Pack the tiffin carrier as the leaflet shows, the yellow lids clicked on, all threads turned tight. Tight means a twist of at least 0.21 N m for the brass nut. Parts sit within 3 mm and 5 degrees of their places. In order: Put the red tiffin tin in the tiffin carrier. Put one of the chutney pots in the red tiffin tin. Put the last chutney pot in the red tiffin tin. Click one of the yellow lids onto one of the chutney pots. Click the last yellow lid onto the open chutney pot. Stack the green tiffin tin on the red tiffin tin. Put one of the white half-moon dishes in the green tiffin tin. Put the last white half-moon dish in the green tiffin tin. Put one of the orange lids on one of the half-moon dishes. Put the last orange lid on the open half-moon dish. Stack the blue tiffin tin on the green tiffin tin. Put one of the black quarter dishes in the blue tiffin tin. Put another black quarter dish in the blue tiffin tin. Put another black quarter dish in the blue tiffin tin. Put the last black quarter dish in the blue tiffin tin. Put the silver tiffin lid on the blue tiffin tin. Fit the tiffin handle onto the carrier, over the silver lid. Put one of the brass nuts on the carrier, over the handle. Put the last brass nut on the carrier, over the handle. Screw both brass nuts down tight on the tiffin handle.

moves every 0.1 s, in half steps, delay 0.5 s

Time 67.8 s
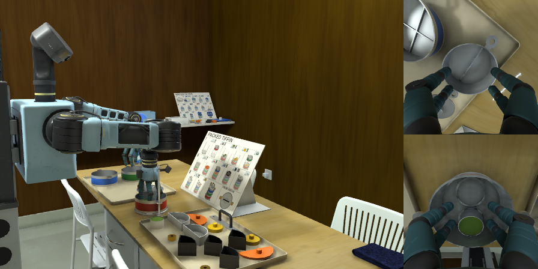C509 R451618595498600499550500413057t519463631i519536631m481539632r481462632e473544523 L418606703500600500542500591065t518541631i519460631m481459631r481541631e355535662

Rm500498501r500502501
Rm500499500r500501500
Rm500501500
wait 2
R499476497
R499450497
R499412497
R499384497
R499364497
R499356497
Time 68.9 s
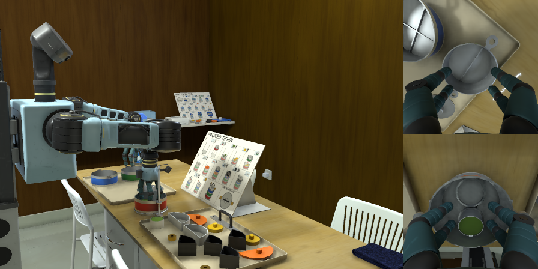C509 R451617594498600499550500413057t519463631i519536631m481537631r481464631e473543523 L418606703500600500542500591065t518541631i519460631m481459631r481541631e355535662

R499354497
R501356494e492432498
R502364479
R504386455
R510442422500498500500
